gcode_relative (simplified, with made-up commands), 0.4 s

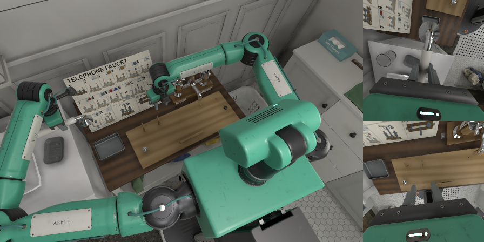R 511 99 261, -1 0 -100, 18 -98 0, 39. L 506 498 343, 0 0 -100, -99 -13 0, 23. Base. Camera -6 270 1141, 41 -23 -88, -38 -92 7

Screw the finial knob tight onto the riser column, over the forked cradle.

T1 G91 G1 X-37.0 Y51.5 Z-69.9 A0.6 B0.1 C27.1 S38.7
T2 G91 G1 X0.0 Y0.0 Z0.0 A0.0 B0.0 C0.0 S0.0
